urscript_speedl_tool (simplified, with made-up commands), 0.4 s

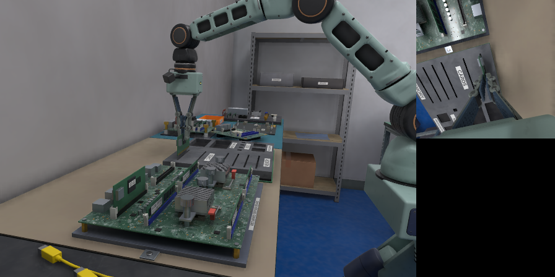R -68 182 919, 0 100 0, -98 0 22, 5. Base. Camera 252, 1 21 98, 100 -3 0

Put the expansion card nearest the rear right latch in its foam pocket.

speedl(in_tool([0.000, -0.001, 0.009, 0.00, 0.00, 0.00]), a=5)
rq_move(255)
set_base([0.000, 0.000, 0.000])
